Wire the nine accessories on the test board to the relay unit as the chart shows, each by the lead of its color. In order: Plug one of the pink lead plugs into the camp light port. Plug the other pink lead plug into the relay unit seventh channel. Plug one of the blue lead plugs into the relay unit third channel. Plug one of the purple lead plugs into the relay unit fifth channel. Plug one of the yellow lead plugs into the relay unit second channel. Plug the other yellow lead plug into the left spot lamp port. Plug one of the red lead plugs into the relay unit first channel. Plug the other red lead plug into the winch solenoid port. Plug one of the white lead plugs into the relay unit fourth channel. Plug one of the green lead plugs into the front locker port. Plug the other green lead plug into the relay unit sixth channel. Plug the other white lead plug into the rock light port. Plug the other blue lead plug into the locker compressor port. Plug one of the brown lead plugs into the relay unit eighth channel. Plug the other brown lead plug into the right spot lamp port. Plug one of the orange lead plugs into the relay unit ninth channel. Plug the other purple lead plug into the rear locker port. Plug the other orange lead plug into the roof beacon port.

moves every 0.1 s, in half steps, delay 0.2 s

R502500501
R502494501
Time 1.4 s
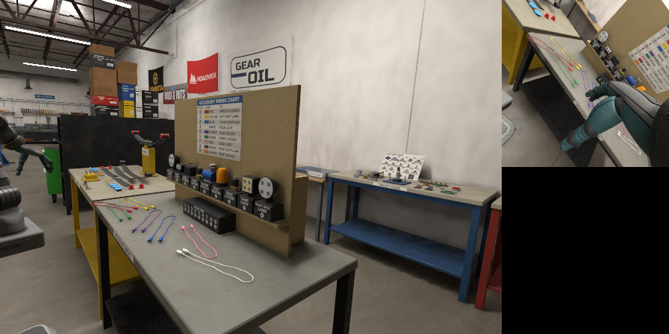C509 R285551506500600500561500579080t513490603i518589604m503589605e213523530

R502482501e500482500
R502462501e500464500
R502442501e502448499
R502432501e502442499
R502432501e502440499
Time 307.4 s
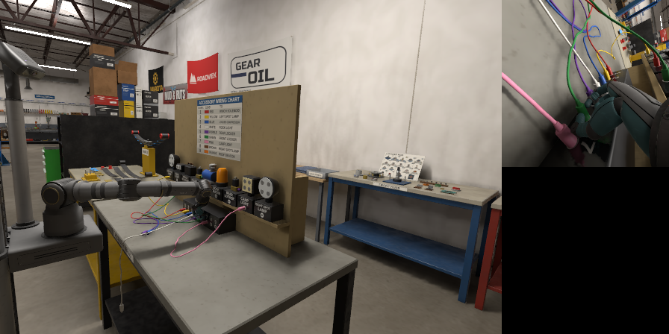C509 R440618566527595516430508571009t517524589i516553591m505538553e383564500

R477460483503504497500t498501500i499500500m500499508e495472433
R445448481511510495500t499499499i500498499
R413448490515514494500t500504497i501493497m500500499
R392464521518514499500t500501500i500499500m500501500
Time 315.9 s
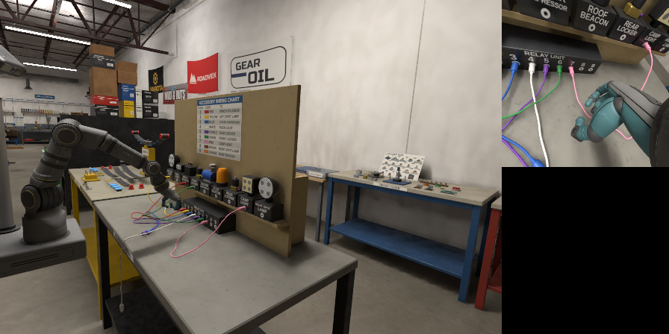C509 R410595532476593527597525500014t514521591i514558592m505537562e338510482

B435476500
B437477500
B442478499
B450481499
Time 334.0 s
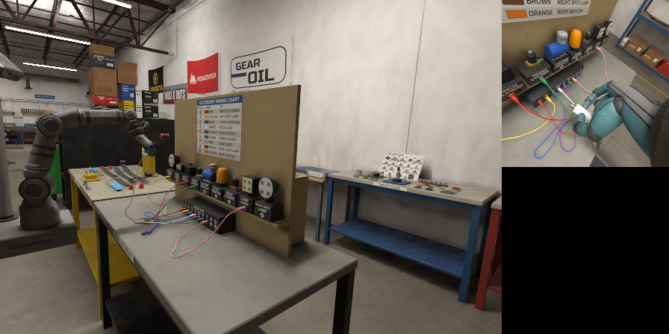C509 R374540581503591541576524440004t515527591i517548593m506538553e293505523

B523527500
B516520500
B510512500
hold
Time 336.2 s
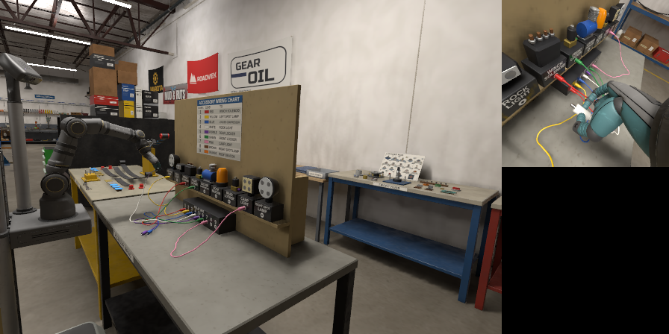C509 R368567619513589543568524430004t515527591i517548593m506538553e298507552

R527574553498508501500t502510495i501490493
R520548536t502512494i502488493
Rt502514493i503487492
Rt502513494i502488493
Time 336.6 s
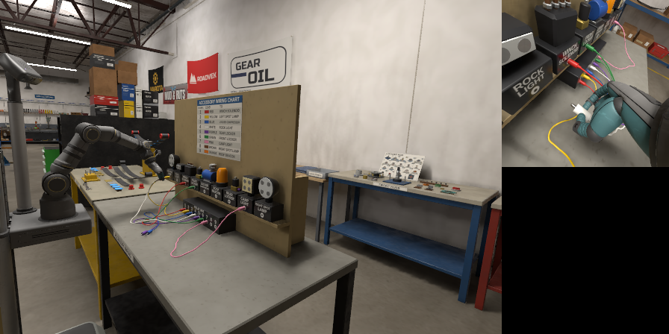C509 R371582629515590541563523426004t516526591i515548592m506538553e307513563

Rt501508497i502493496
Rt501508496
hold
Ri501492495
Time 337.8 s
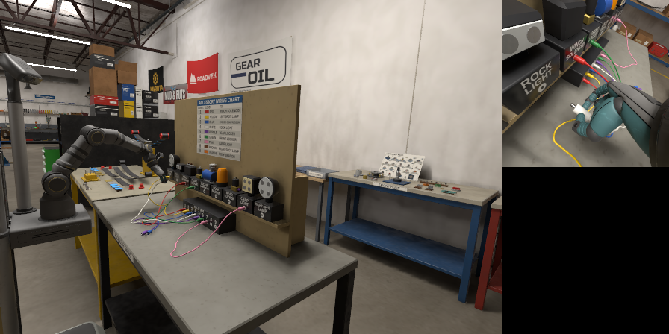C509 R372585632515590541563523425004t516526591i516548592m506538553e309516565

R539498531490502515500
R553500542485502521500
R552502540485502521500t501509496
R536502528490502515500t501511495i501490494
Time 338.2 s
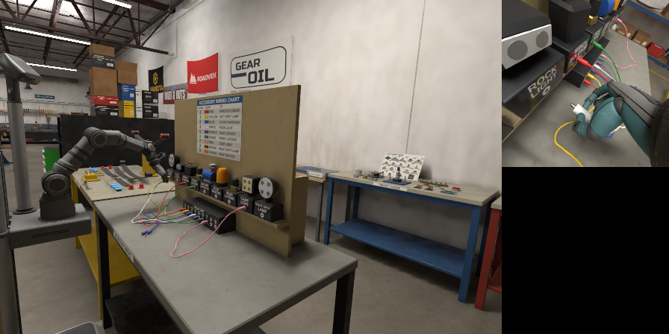C509 R375585634512592538561523424004t516526591i516548592m506538553e312518568

Rt501512494i502489493
Rt501514493i502487492
Rt501510495i502491495
Rt500508496i501493496
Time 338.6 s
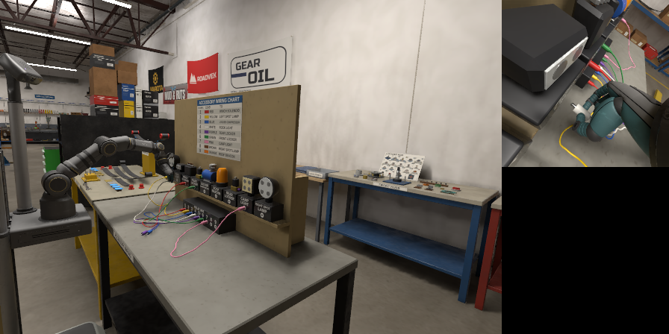C509 R380586638505595532559523422004t516526591i515548592m506538553e318529576

hold
R502498499
R507498504
R513498509
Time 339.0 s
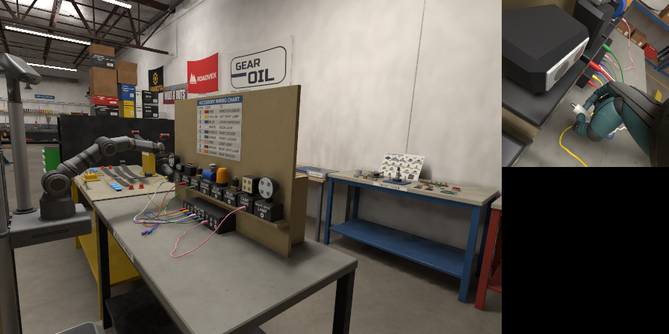C509 R381586638505595532558523422004t516526591i515548592m506538553e319530576

R516500512
R515500510
R515500508
R512500507
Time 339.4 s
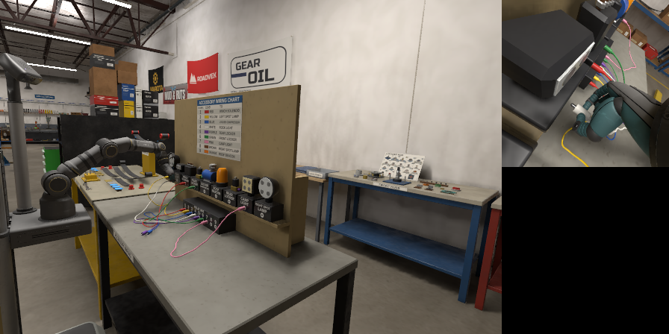C509 R382586640505595532559523422004t516526591i515548592m506538553e319532578

R510500506
hold
hold
Rt501510496i502491495
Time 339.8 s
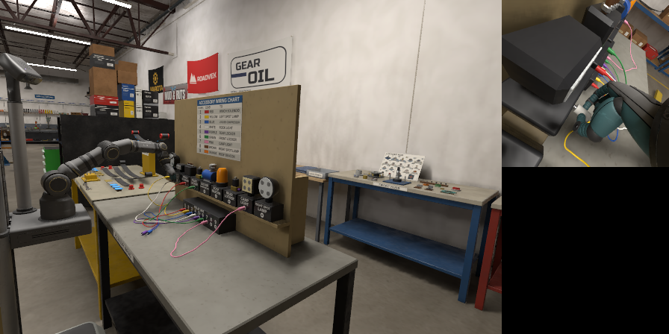C509 R384586641505595532559523422004t515526591i515548592m506538553e320535579

Rt501511495i502489494
Rt502513494i503488493
Rt502514493i503486491
Rt503518490i504483488
R504498501
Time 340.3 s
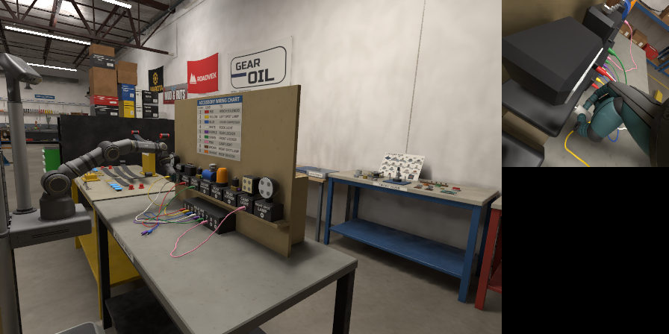C509 R384586641505595532559523422004t514526591i515548592m506538553e320535580

R505496505t503519489i504482487
R508496506
R511496510
R511496511
R513496511
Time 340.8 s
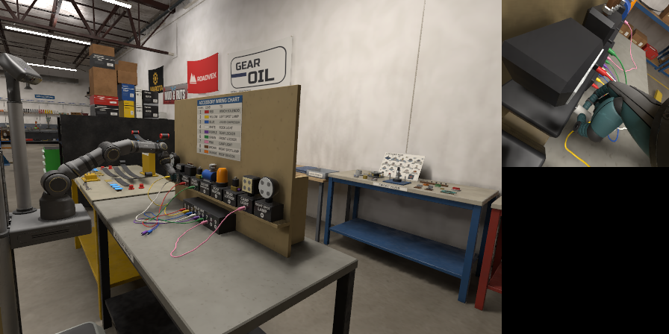C509 R384585641505595532558523422003t515527591i515548592m506538553e320536580

R514498513
R513500511
hold
R508500508
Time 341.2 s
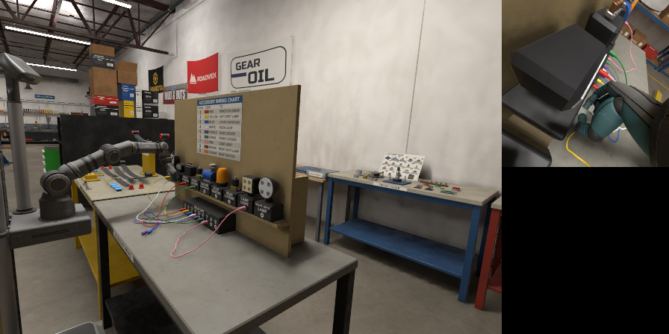C509 R385585642505595532558523422003t514527590i515549593m506538553e321540582

hold
hold
hold
hold
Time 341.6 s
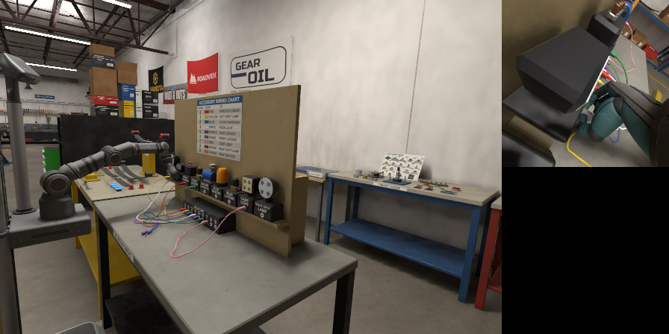C509 R386585643505595532558523422003t512528590i515549593m506538553e321542583

R503500503
R498500501t503514493i503485491
Rt501505498i501494497
Rt500499500i500501500
Rt500498500
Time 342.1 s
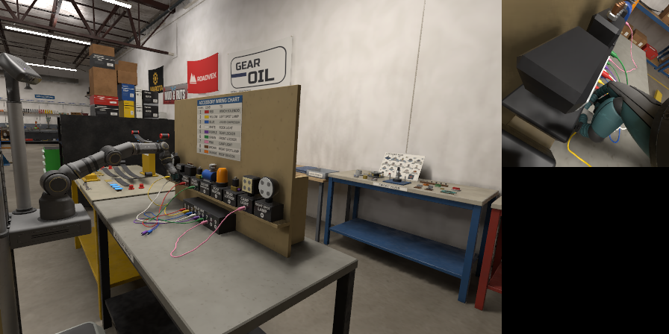C509 R386585643505595532558523422003t512528590i515549593m506538553e321541583

Rt500497500i500502500
Rt500497500i500502500
Rt500494500i499507499m500500502
Rt501494500i499509498m500499505
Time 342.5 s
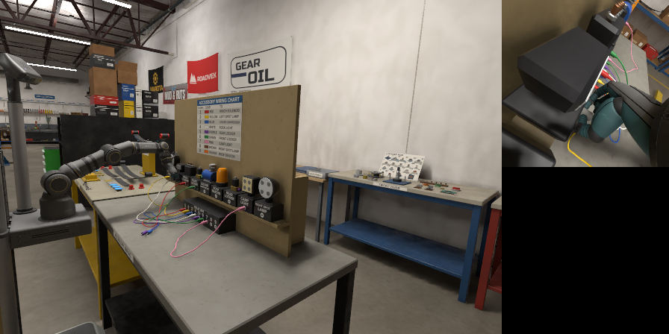C509 R386585643505595532558523422006t512526590i515551593m506538553e321540582

Rt501497500m500498506
Rt502499500i500502499m500499506
Ri500499500m500500505
hold
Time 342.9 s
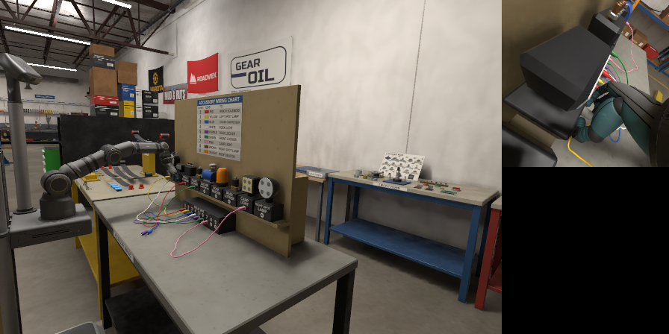C509 R385585643505595532559523422015t513520590i514559591m506536557e321540582

hold
Rm500500501
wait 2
R495480489
R488464478
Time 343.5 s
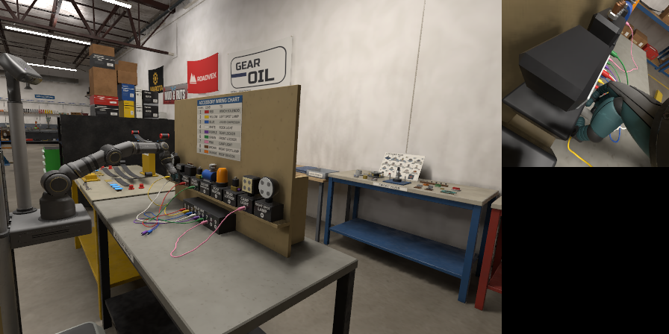C509 R385585643505595532559523422014t514521590i514558591m506536562e321540582

R469454463
R451456449e472404435
R432464440e461396424
R424470433
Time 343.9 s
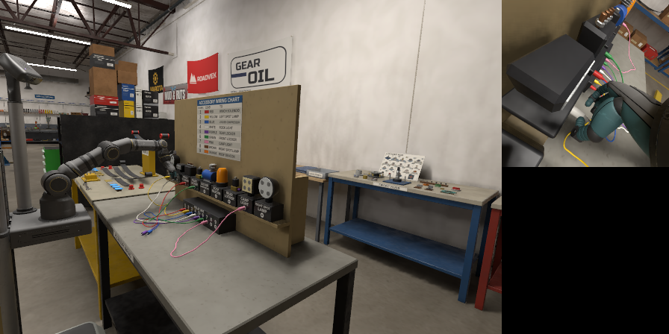C509 R383581640505594532559523422014t514521590i514558591m506536562e320535580

R428476439
R440482448
R460488465
hold
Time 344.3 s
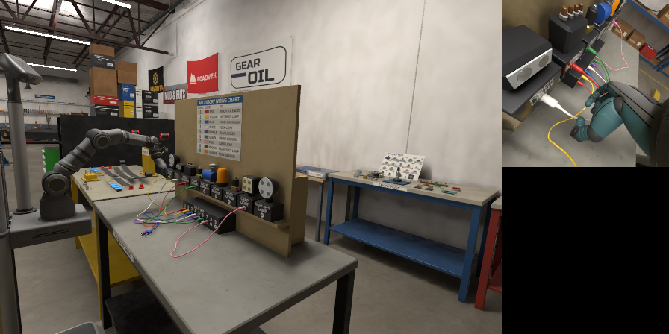C509 R373576631506594533559523423014t514521590i514558591m506536562e314520568

hold
hold
hold
hold
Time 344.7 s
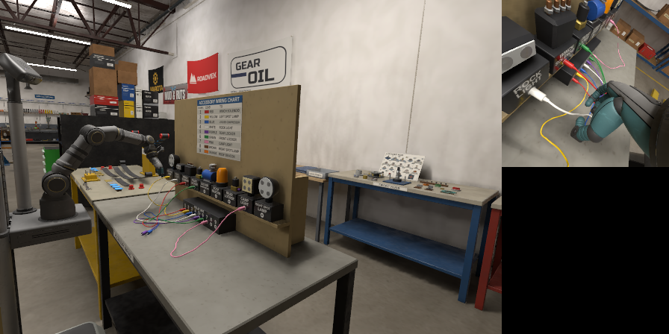C509 R369575628505594532559523422014t514521590i514558591m506536562e310515564

B500498500
B500491500
B500481500
B500470500
B500460500
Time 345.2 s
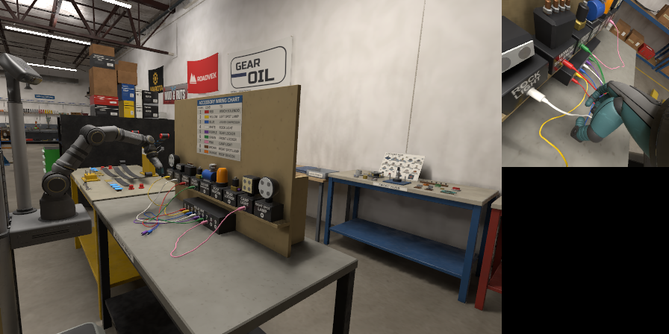C509 R370575627505595532559523422014t514521590i514558591m506536562e311516563

B500451500
B500443500
B500437500
B500432500
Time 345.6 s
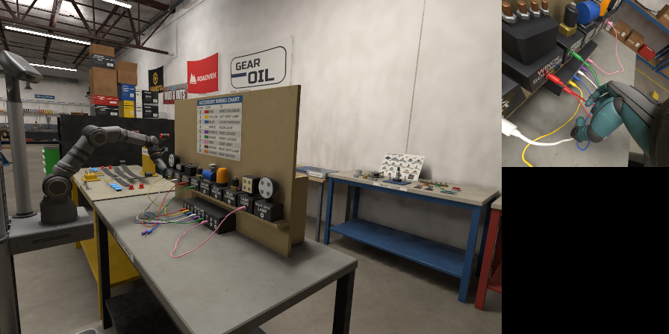C509 R381575613505595532559523422014t514521590i514558591m506536562e320515552

B500428500
B500426500
B500426500
B500427500
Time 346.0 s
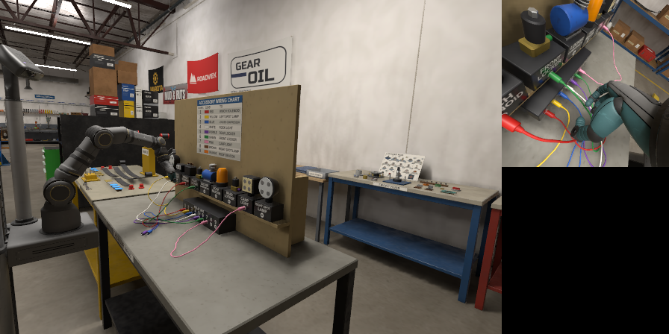C509 R399575592505595532559523422014t514521590i514558591m506536562e337516531

B500430500
B500435500
B500441500
B500448500
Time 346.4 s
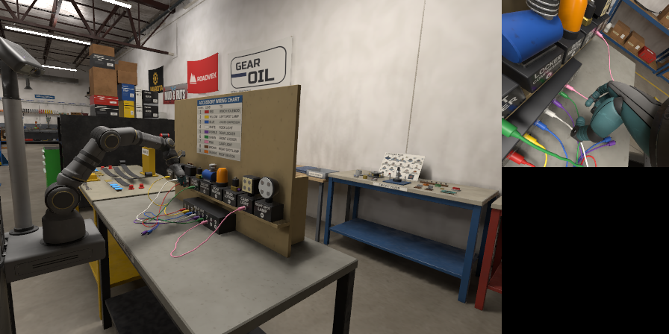C509 R417575570505595532559523422014t514521590i514558591m506536562e356516509

B500457500
B500467500
B500477501
B500487501
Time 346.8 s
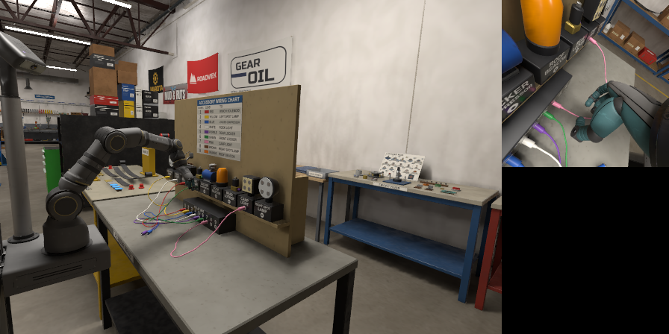C509 R430575554505594532558524422014t514521590i514558591m506536562e370516493

hold
hold
hold
hold
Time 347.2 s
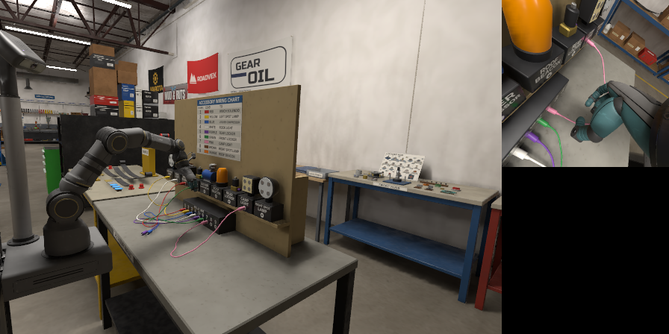C509 R433575551505595532559523422014t514521590i514558591m506536562e374516488

hold
hold
R498500499498498501500t500499500i500501500
R483502490494486502500t499493501i499506500
R465504478486472504500t499489502i499512501
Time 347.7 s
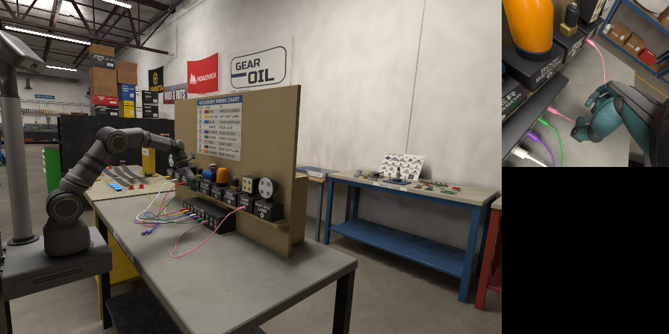C509 R433575551505595532559523422014t514521590i514558591m506536562e374516488

R446506467479456506500t499487505i499514505
R429510459472444505500t499490504
R420518455469438506500
R415524452466434505500
